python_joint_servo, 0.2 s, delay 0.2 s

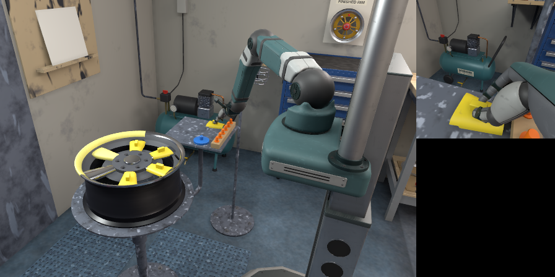R joints 50 73 82 -26 52, 538 -506 31, 61 2 -79, 2 -100 0, 3, tips 15 34 125, 16 59 126, 6 44 74. Torso joints 725. Base. Camera 1 873 698, 34 -82 -46, -92 -40 2
arm.servo_j([0.865, 1.275, 1.430, -0.448, 0.916])
arm.gripper.move(0.003)
arm.move_thumb(0.015, 0.034, 0.125)
arm.move_index(0.016, 0.059, 0.126)
arm.move_middle(0.006, 0.044, 0.074)
torso.move(0.725)
base.move(0.000, 0.000, 0.000)

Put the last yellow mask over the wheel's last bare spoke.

arm.servo_j([0.861, 1.245, 1.461, -0.449, 0.913])
arm.gripper.move(0.000)
arm.move_thumb(0.016, 0.047, 0.120)
arm.move_index(0.018, 0.047, 0.121)
arm.move_middle(0.006, 0.044, 0.070)
